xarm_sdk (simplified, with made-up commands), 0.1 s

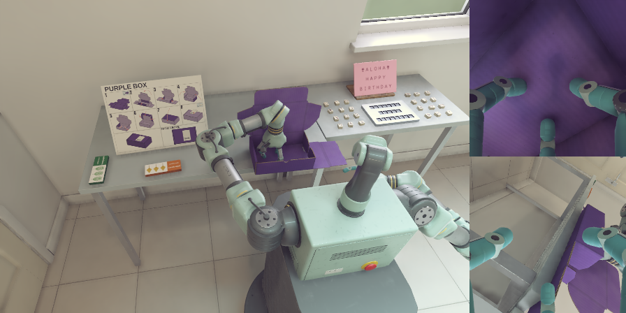R 333 -222 760, 36 90 -25, 10 23 97, 85, tips 0 -50 147, 44 25 147, -43 25 147. L 485 64 818, 2 -2 -100, 24 97 -1, 55, tips 0 35 147, 30 -17 146, -32 -18 146. Base. Camera -359 354 1724, 69 -10 -72, -16 -99 -2
right.set_servo_cartesian([333.1, -222.2, 759.9, 104.7, -0.1, 158.0])
right.set_gripper_position(507)
right.move_thumb(0.0, -50.5, 147.0)
right.move_index(43.7, 25.0, 146.7)
right.move_middle(-43.5, 25.2, 146.7)
left.set_servo_cartesian([485.4, 64.2, 817.7, -179.4, 1.3, 166.1])
left.set_gripper_position(328)
left.move_thumb(0.0, 35.4, 146.6)
left.move_index(29.9, -16.9, 146.1)
left.move_middle(-31.5, -18.2, 146.4)
base.move(0.0, 0.0, 0.0)

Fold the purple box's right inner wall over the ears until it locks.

right.set_servo_cartesian([356.5, -223.3, 775.3, 105.8, 0.0, 158.5])
right.set_gripper_position(508)
right.move_thumb(0.0, -49.9, 147.0)
right.move_index(43.4, 24.9, 146.6)
right.move_middle(-43.2, 25.0, 146.7)
left.set_servo_cartesian([485.3, 64.3, 808.5, -178.6, 1.3, 165.9])
left.set_gripper_position(377)
left.move_thumb(0.0, 39.1, 148.1)
left.move_index(36.1, -21.6, 148.4)
left.move_middle(-31.2, -18.0, 146.4)
